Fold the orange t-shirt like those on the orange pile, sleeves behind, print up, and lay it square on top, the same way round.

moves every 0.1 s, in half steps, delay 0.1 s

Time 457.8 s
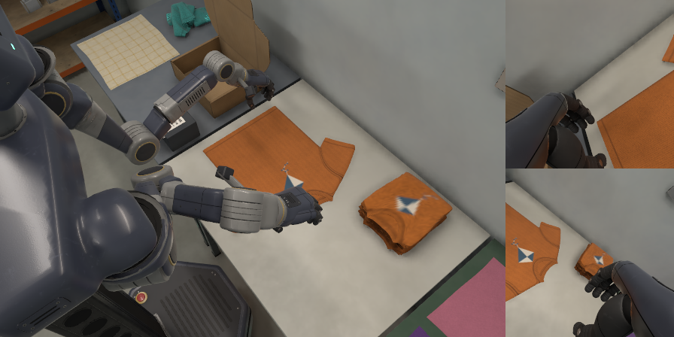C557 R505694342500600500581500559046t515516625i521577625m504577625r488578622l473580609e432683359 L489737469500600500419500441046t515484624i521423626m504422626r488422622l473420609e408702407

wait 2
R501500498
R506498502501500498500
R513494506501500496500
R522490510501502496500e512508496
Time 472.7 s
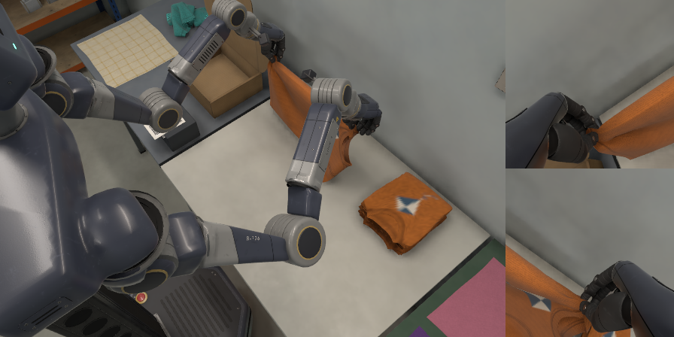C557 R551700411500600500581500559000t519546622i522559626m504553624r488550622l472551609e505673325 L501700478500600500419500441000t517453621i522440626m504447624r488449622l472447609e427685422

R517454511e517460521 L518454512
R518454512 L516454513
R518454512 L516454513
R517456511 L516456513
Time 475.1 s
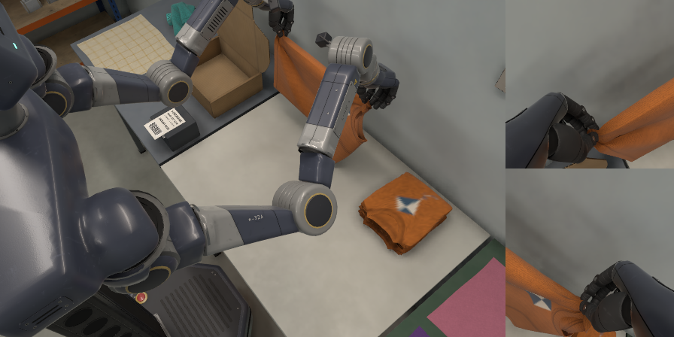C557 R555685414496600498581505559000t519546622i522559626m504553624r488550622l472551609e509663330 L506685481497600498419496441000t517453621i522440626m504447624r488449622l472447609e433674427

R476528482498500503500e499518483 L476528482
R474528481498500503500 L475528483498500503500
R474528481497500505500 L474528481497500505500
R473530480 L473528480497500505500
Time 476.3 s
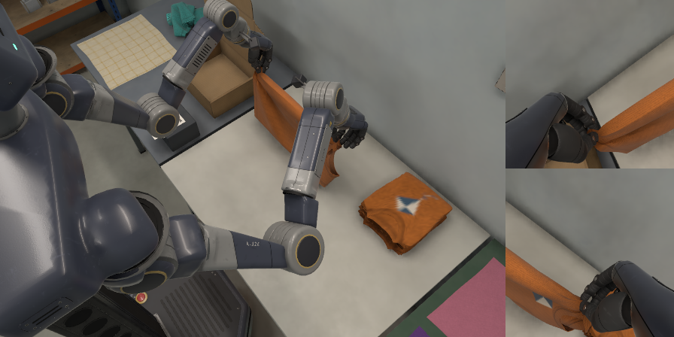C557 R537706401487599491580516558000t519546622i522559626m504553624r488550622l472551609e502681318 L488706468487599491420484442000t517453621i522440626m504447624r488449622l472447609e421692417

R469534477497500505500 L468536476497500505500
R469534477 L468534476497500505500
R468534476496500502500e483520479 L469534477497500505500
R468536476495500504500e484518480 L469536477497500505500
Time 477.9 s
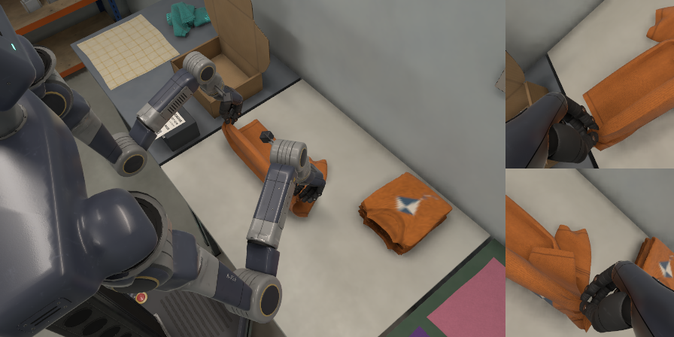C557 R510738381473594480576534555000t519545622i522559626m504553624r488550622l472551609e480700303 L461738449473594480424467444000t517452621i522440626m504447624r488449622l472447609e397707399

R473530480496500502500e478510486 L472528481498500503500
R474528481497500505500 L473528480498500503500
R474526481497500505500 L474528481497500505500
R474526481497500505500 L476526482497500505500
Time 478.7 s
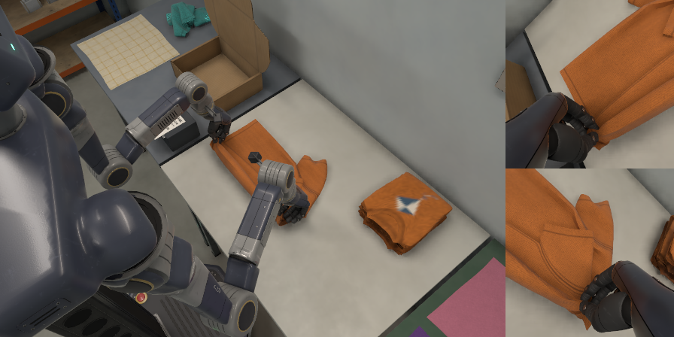C557 R499750373467591476574541553000t519546622i522559626m504553624r488550622l472551609e468705298 L450750441467591476426459446000t517452621i522440626m504447624r488449622l472447609e388708392

R476516482 L478516483
R476512482499500502500 L475512483
R478510483 L475508484
R483506486 L483506486
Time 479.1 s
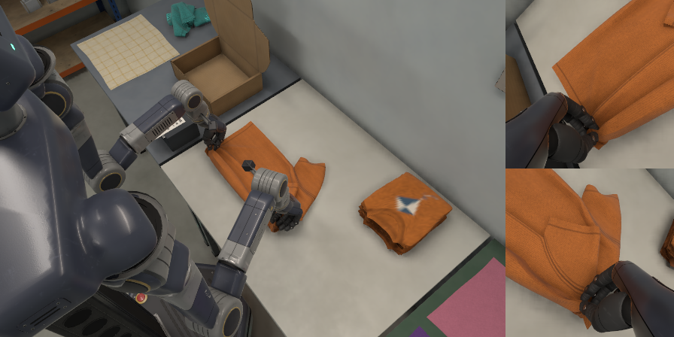C557 R494754369466591475573543553000t519546622i522559626m504553624r488549622l472551609e459707297 L445754437466591475427458447000t517452621i522440626m504447624r488449622l472447609e383709388

hold
L498500499
hold
R498500499 L498500499
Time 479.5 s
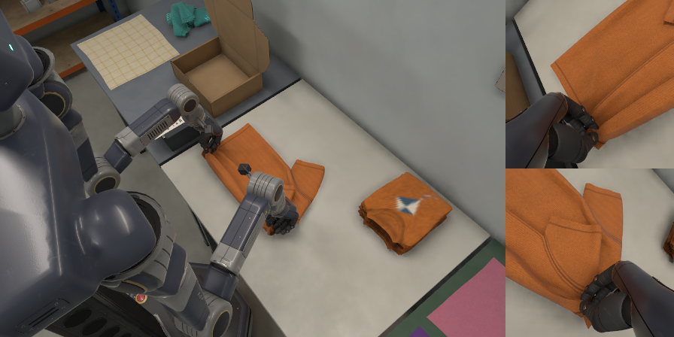C557 R493754368466591475573543553000t519546622i522559626m504553624r488549622l472551609e457707297 L443754436466591475427458447000t517452621i522440626m504447624r488449622l472447609e382709387

R497500498 L497498498
R492498494 L492496494
R489496491 L488496492
R486494488 L485496490
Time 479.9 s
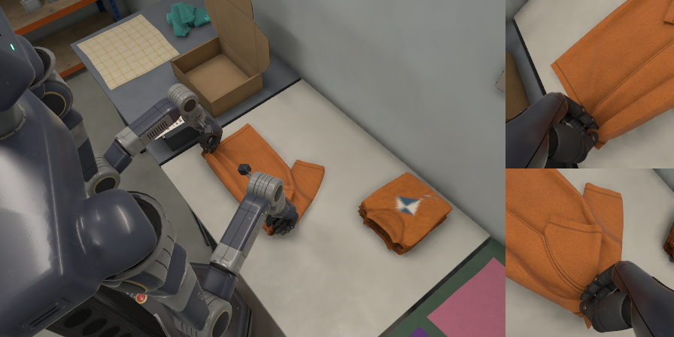C557 R492754368465590475573543553000t519546622i522559626m504553624r488549622l472551609e455708297 L443754436466591475427458447000t517452621i522440626m504447624r488449622l472447609e381708386

R484496487 L483496489
R481496485 L482496488
R479496484 L481496485
R479498484 L479496484
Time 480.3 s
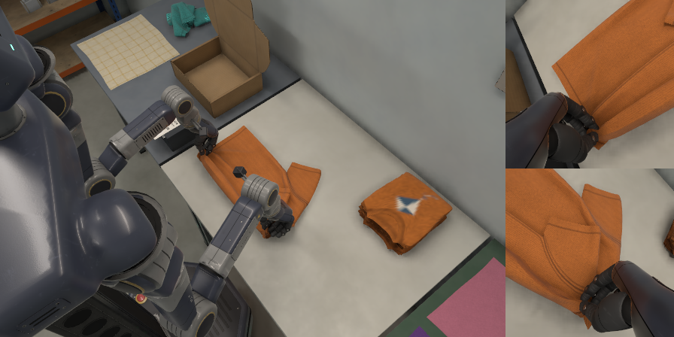C557 R488753365466590475573543553000t519546622i522559626m504553624r488549622l472551609e444708299 L439753433466591475427458447000t517452621i522440626m504447624r488449622l472447609e378708384

R481500485e430496526 L479500484
R480500487e428492529 L480502487
R480502487e439490524 L480502487499500502500
R481504485e451490516 L483502486
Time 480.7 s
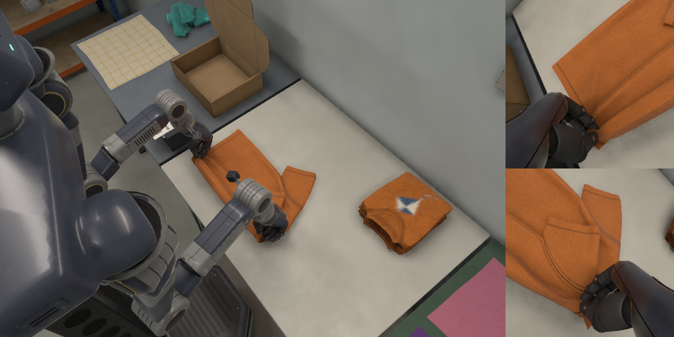C557 R484753362465591475573543553000t519546622i522559626m504553624r488549622l472551609e429707305 L435753430466591475427458447000t517452621i522440626m504447624r488449622l472447609e374707380

R483504486e460490510 L483504486
R486504488 L486504488
R489504491 L489504491
R494502494 L493502496
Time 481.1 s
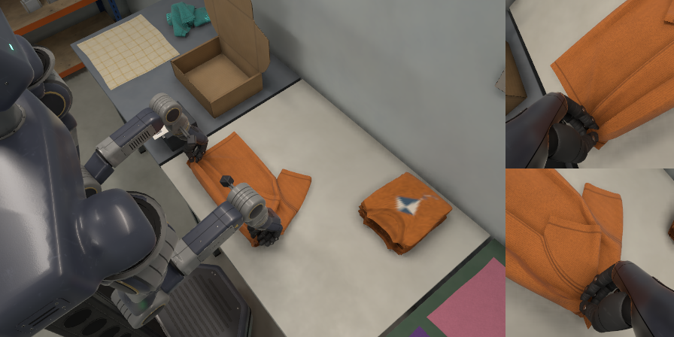C557 R481754360466590475573543553000t519546622i522559626m504553624r488549622l472551609e422705307 L432754428466590475427457447000t517452621i522440626m504447624r488449622l472447609e371707378

hold
hold
hold
Re507502490
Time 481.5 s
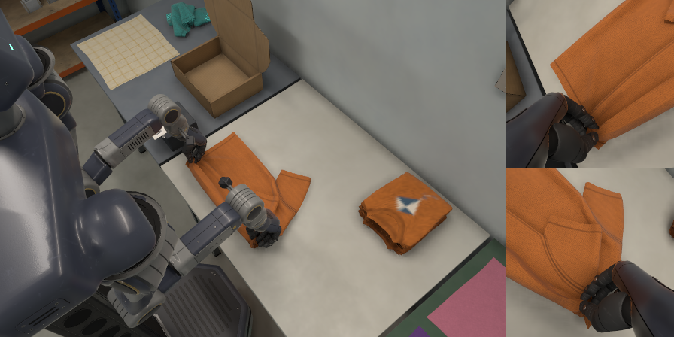C557 R481754359466590475573543553000t519546622i522559626m504553624r488549622l472551609e422705307 L431754428465590475427457447000t517452621i522440626m504447624r488449622l472447609e371707378

Re518506476
Re527508470 L499500497
R499500497e526508472
Re523506477
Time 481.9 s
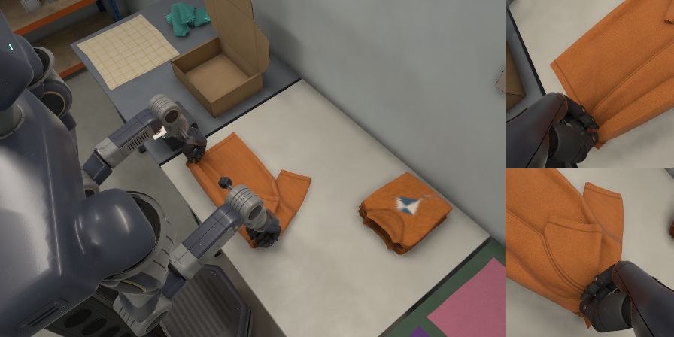C557 R481755359466591475573542553000t519546622i522559626m504553624r488549622l472551609e427706301 L431754427465590475427457447000t517452621i522440626m504447624r488449622l472447609e371707378

Re520506480
Re518504483
Re517502485
Re514502485
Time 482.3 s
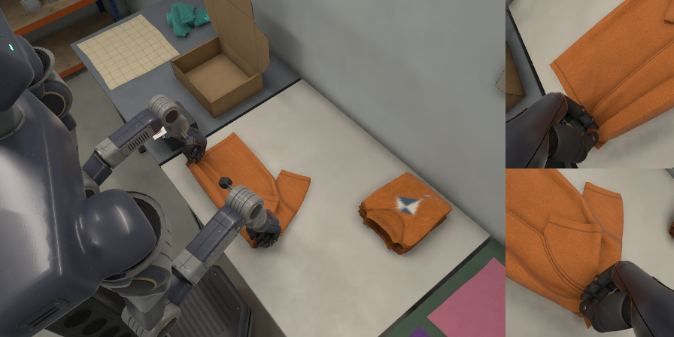C557 R481754359466591475573542553000t519546622i522559626m504553624r488549622l472551609e431707298 L431754427465590475427457447000t517452621i522440626m504447624r488449622l472447609e371707378

Re513502487
hold
Re511502491
hold
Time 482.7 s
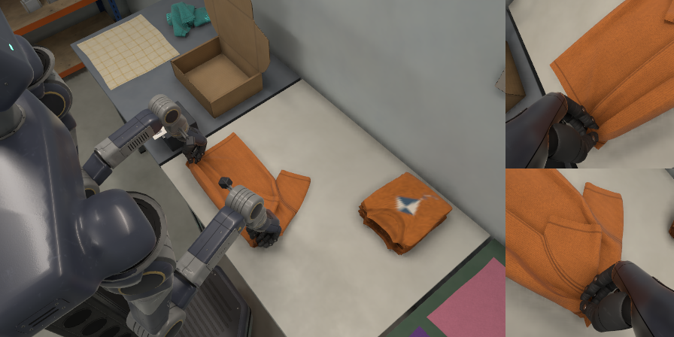C557 R481754359466591475573542553000t519546622i522559626m504553624r488549622l472551609e434707296 L431754427465590475427457447000t517452621i522440626m504447624r488449622l472447609e371707378

Re511500491
hold
Re511500491
R499500497
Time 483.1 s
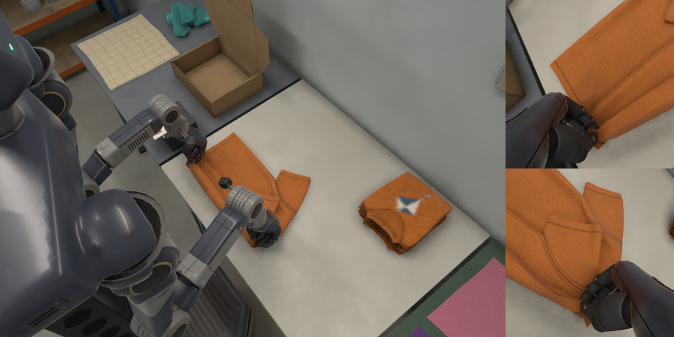C557 R481754359466591475573543553000t519546622i522559626m504553624r488549622l472551609e436707294 L431754427465590475427457447000t517452621i522440626m504447624r488449622l472447609e371707378

Re510502492
hold
R498496499502500497500e505500489 L500496500502500497500
R503488499506500492500e499496483 L502488501506500492500
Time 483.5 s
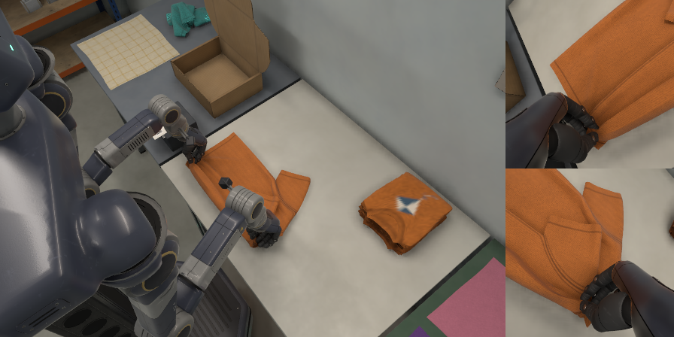C557 R481754360466591476574542553000t519546622i522559626m504553624r488549622l472551609e437707292 L431754428466591476426458447000t517452621i522440626m504447624r488449622l472447609e371707378

R502482501509500487500 L502482501509500487500
R502480501510500485500 L502478501512500486500
R502480501510500485500 L501478503512500486500
R503480502511500483500 L503480502511500483500
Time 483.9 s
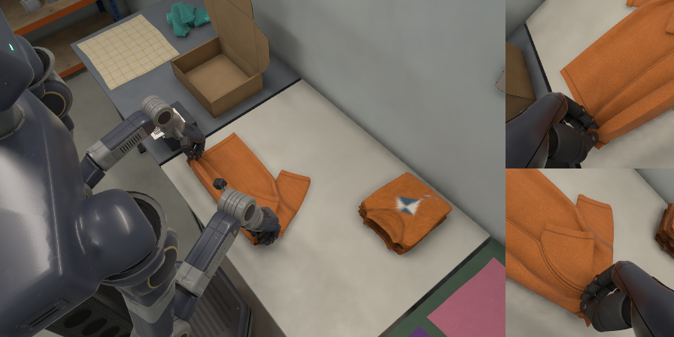C557 R482750360476595482577530556000t519547621i522559626m504553624r488549622l472551609e435706287 L432750428476596483423470444000t517452621i522440626m504447624r488449622l472447609e366705374

R503480502513500484500 L503482502511500483500
R503480502513500484500 L502480501513500484500
R502482501514500483500 L501480503514500483500
R500484500514500483500 L502484501512500482500
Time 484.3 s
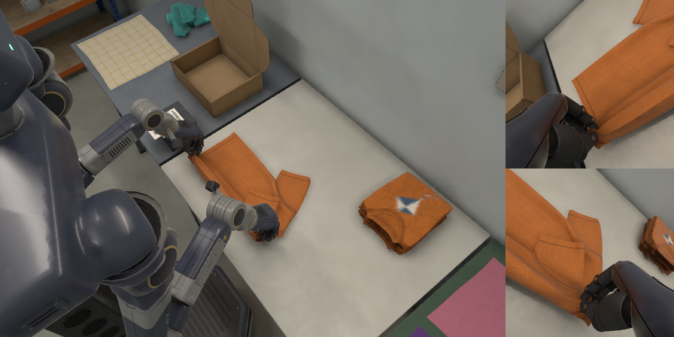C557 R483746361489599492580514558000t519547621i522559627m504553624r488549622l472551609e432704281 L434746429488599492420486442000t517452621i522440626m504447624r488449622l472447609e361702369

R502484501512500482500 L502486501512500482500
R503486499513500480500 L500486500515500481500
R501488498515500481500 L500486500515500481500
R498490499515500481500 L500490500513500480500
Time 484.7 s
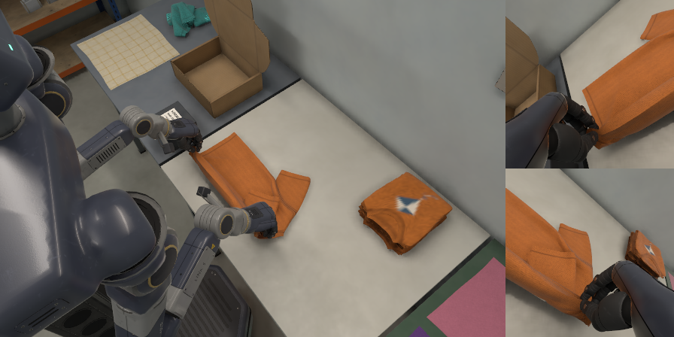C557 R484743362503600502581497559000t519547621i522559627m504553624r488549622l472551609e429700274 L435743430503600502419503441000t518452621i522440626m504447624r488449622l472447609e354698363

R500492500516500479500 L500492500516500479500
R498494499514500478500 L498494499516500479500
R498498496514500478500t503534477 L497498498514500478500l500501500
R497500498516500479500 L495500497514500478500
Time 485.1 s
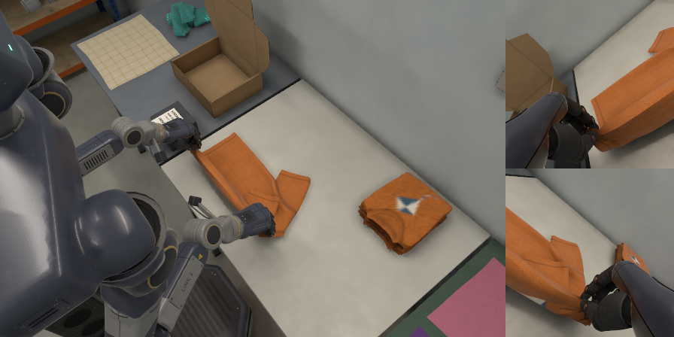C557 R485742362519597513579477557000t519548621i522560627m504553624r488549622l472551609e425696267 L435742430519597513421523443000t518451621i522440627m504447624r488449622l472448609e347692359

R497502498516500479500 L495502497517500478500
R498502496517500478500 L497504498517500478500
R496506495517500478500e460480495 L497506498517500478500
R495508497515500477500 L495506497517500478500
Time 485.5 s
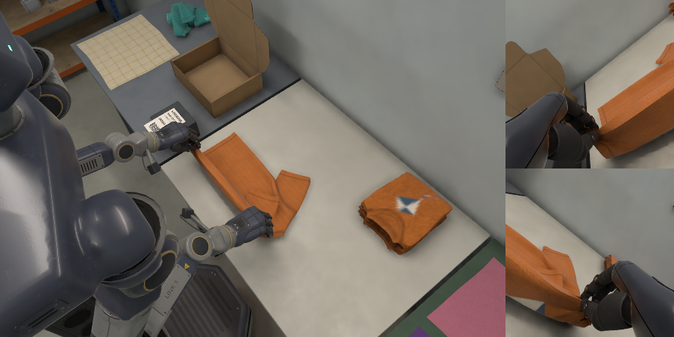C557 R485742362534591525573457553000t519548621i522560627m504553624r488549622l472551609e417691265 L435742430534590525427543447000t518451621i522440627m504447624r488449622l472448609e338686361

R495508497515500477500 L495508497515500477500
R495508497517500478500 L497508498515500477500
R497508498516500479500 L497508498516498479500
R498508499516500479500 L497508498516498479500
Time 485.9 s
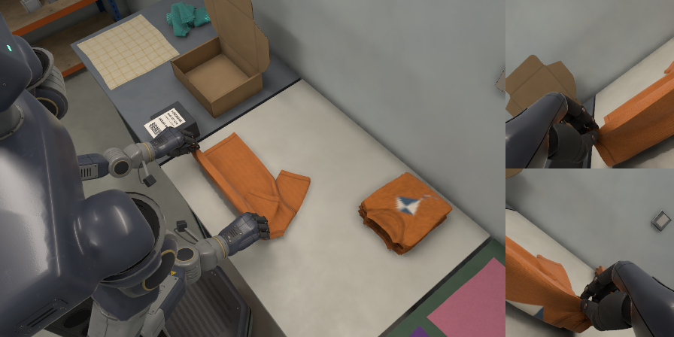C557 R484744362549580535564440548000t519548621i522560627m504552624r488549622l472551609e420690261 L435744430549580535435560453000t518451621i522440627m504447624r488449622l472448609e332684368

R498510496514500483500 L498510496514500483500
R496512495510500488500 L496514495509500487500
R492516495507502490500 L490516493505500492500
R488520492505502492500 L487520491504500493500
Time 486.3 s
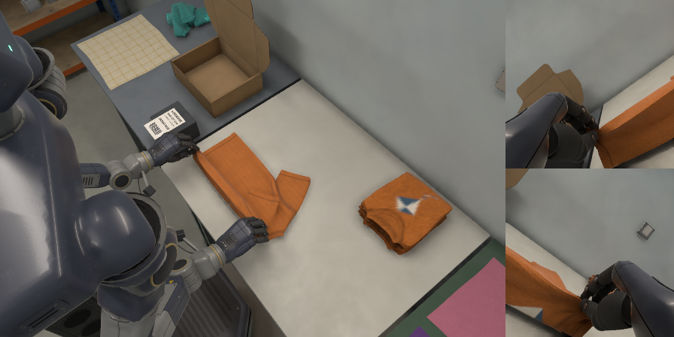C557 R483746361557571541558430542000t519549621i522560627m504552624r488549622l472551609e427692261 L434746429557571541442570458000t518451621i522440627m504447624r488449622l472448609e331685372

R485522490506500494500 L485522490504500493500
R484522487504500493500 L486522488507500493500
R484522487504500493500 L484524487506500494500
R484524487504500493500 L484524487504500493500
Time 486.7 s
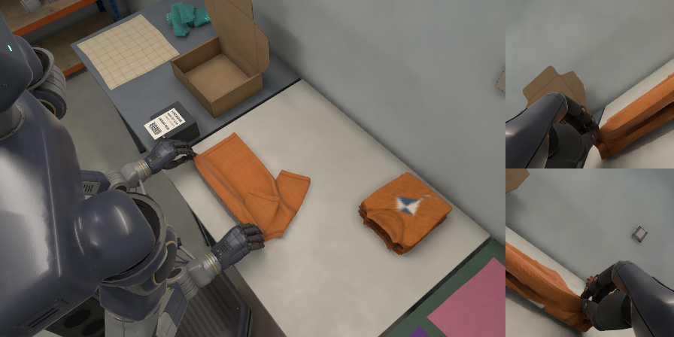C557 R480751359561566544554425539000t519549621i522560627m504552624r488549622l472551609e430694261 L430751427560566544446575461000t518451621i522440627m504447624r488449622l472448609e332686373

R488518492503500495500 L488518492
R495508497 L495508497501500498500
hold
hold
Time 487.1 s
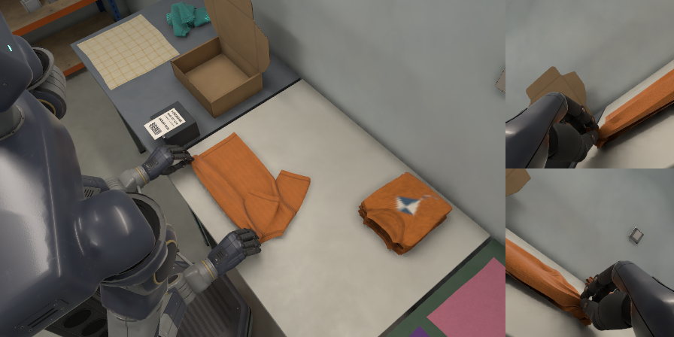C557 R478753358562564545552424538000t520550620i523561627m504551624r488549622l472551609e431695262 L429753426562564545448577462000t518451621i522440627m504447624r488449622l472448609e333687374

hold
hold
hold
R503502499t502531478
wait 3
R495500497 L495502497
R488500492 L490502493
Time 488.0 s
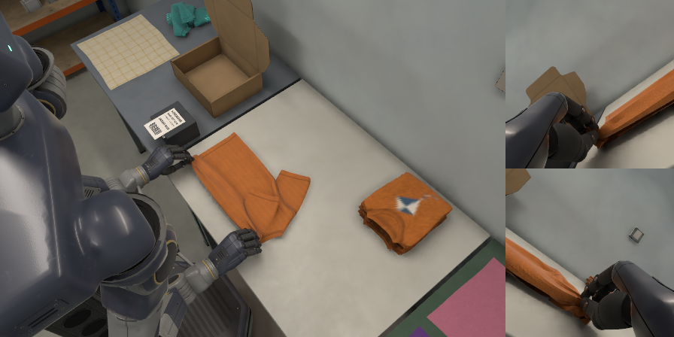C557 R479754358562564545552424538000t519550620i523561627m504551624r488549622l472551609e431695262 L429753426562564545448577462000t518451621i522440627m504447624r488449622l472448609e333687374

R486502488 L485502490
R483502486 L484502487
R481502485e492494494 L484502487
R483502486e491494496 L483502489
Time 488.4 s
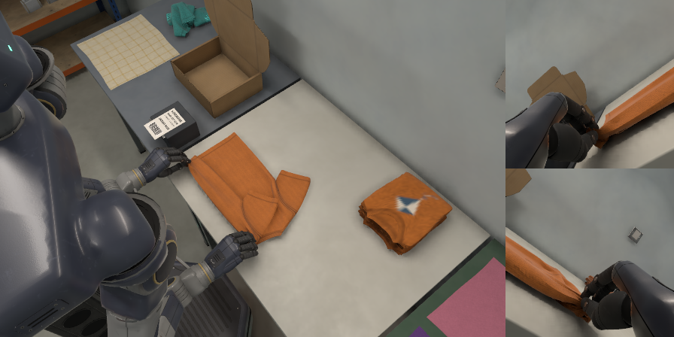C557 R475754355562564545552424538000t519551620i523561627m504551624r488549622l472551609e430693261 L426754423562564545448577462000t518451621i522440627m504447624r488449622l472448609e331685373

R486502488 L485502490
R488502492 L488502492
R493502496
hold
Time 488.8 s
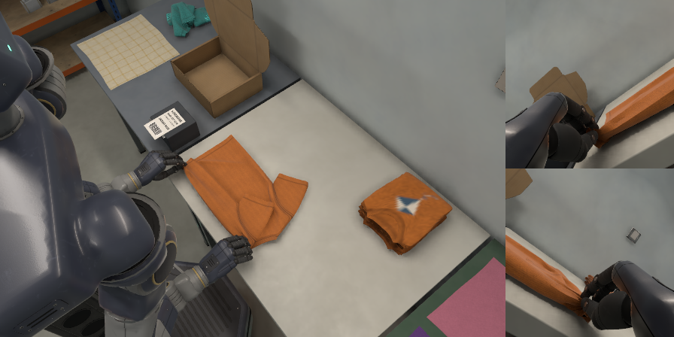C557 R472754353562564545552423538000t520551620i523560627m504551624r488549622l472551609e429693260 L423754422562564545448577462000t518451621i522440627m504447624r488449622l472448609e330684372

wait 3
Rt502530479 Lt504468478
Rt500521487i497476489m500495497r500502500l500502500 Lt502477486i497523490m500506496r500498500l500498500
Rt497501499i498488495m500502500r500506500l500506500 Lt499497498i498511496m500500499r500495500l500494500
Rt496487503i498497498m500506501r500508500l500509500 Lt498512503i500503499m500495501r500492500l501494500
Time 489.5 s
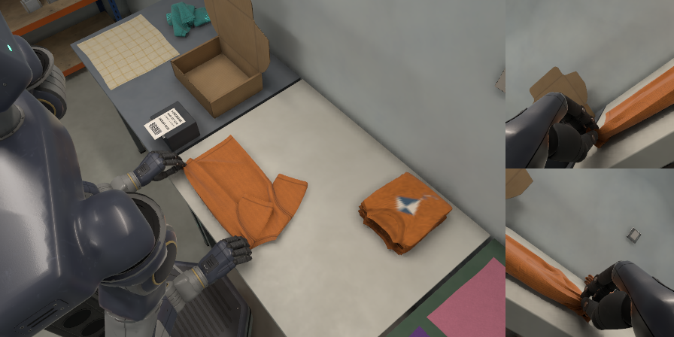C557 R472754353562564545552424538000t519550620i522561627m504552624r488550622l472552609e429693260 L423754422562564545448577462000t516451621i518439626m504447624r488449622l472447609e330684372

Rt495484504i499497498m500507501r500508500l500506500 Lt498515504i503503499m500494501l500494500
Rt495483504m500506501l500504500 Lt497515504i501503499l500496500
Rt498488502i500503500m500506501r500505500l500505500 Lt499511502i501498500m500495501r500496500l500494500
R500498500t500494501i500504501r500504500l500505500 L501498498t500505500i500496500m500496500r500496500l500494500
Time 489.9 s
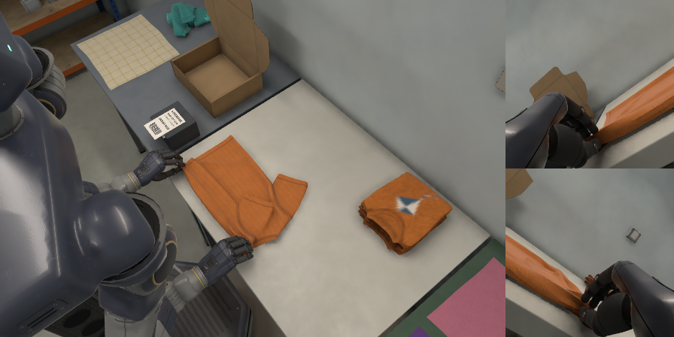C557 R472754353562564545552424538010t515534624i521558625m504559625r488559622l472560609e429693260 L423754422562564545448577462009t515466625i521442625m504441625r488441622l473440609e330684372

R502496501t500496500i500505500m500504500r500505500l500505500 L503496499i500496500m500497500r500496500
R502496501t500494500i500506500m500505500r500506500l500506500 L502496501t500504500i500493500m500495500r500494500l500494500
R502496501i500504500m500503500r500503500l500503500 L502496501t500503500i500496500m500497500r500496500l500497500
R502496501t501491500i500506500m500505500r500505500l500506500 L502496501t500506500i500493500m500494500r500494500l500494500
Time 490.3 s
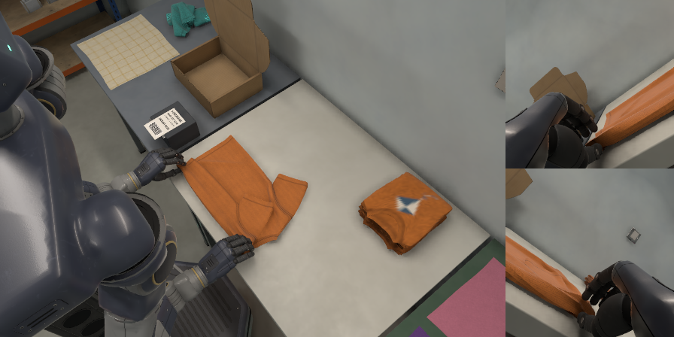C557 R472754353562564545552424538021t515529624i521564625m504565625r488565622l472567609e429692260 L423754422562564545448577462020t515471624i521436625m504436625r488435622l473433609e330684372

hold
Rt500493500 L500498500
Rt500494500 Li500499500
hold
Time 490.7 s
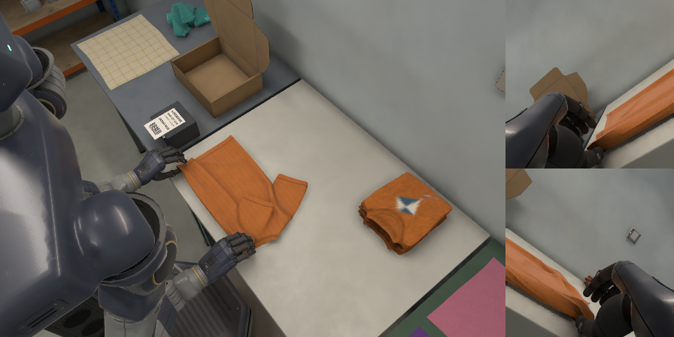C557 R472753353562564545552423538030t515524623i521569625m504569625r488569622l472572609e429692260 L423753422562564545448577462029t515475624i521431625m504431625r488430622l472428609e330684372

Rt500495501
R499500497 L498500499
R496500495 L497500498
R490502493 L491500492
R483502489 L484500487
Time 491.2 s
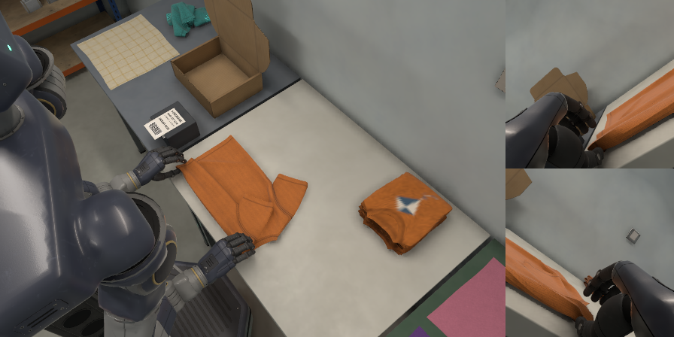C557 R471753353562564545552423538031t515524624i521569625m504569625r488569622l472572609e429692259 L422753421562564545448577462029t515475624i521431625m504431625r488430622l472428609e330683372

R478500483 L478498483
R474498481t499496501 L476496482
R474494481498500503500 L476492482498500503500
R476488482496500507500 L475488483496500507500
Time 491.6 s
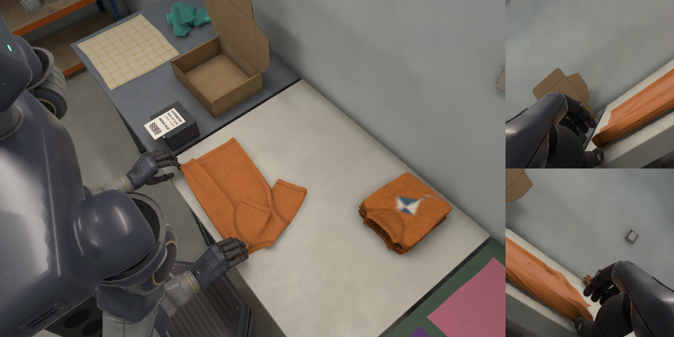C557 R466752349561565544553424538033t515521625i521569625m504569625r488569622l472572609e428689256 L417752417561565545447576462030t515476624i521431625m504431625r488430622l472428609e327679370

R479480484493500510500t500499501e480472475 L478480486493500510500
R483472489491500513500t500503500 L484472487490500512500
R490468493486500517500 L491468492486500517500
R498466496485500519500t500503499 L497466498487500520500
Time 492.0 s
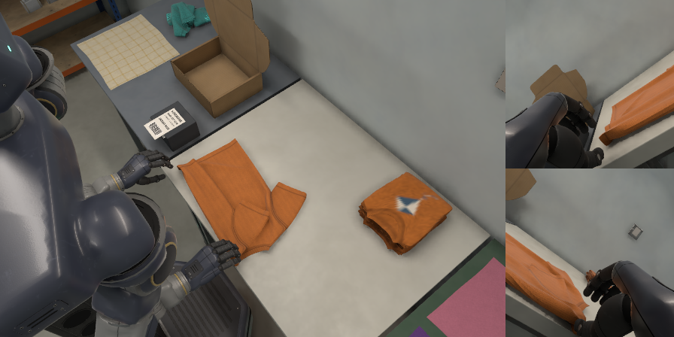C557 R462747346554575539560433544032t515522625i521569625m504569625r488569622l472572609e424682250 L413747414554574539440567456030t515476624i521431625m504431625r488430622l472428609e321670366

R502478501492500512500t500502499 L500478500491500513500
R502492501 L500492500
hold
R500500500500500500500
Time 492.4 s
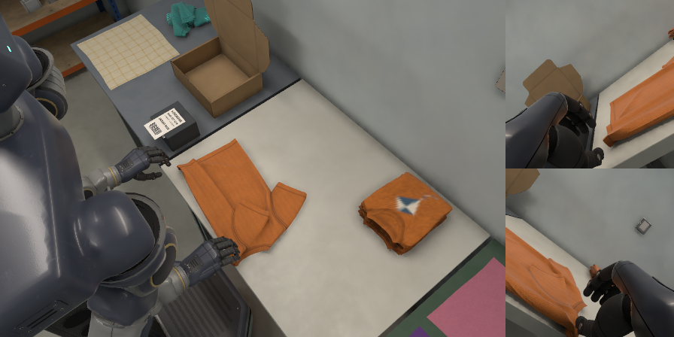C557 R462744346550579536564438546030t515524624i521569625m504569625r488569622l472572609e422679248 L413744414550579536436561454030t515476624i521431625m504431625r488430622l472428609e320666365

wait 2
R502500501 L502500501
L503500502
L503500502
R501500503
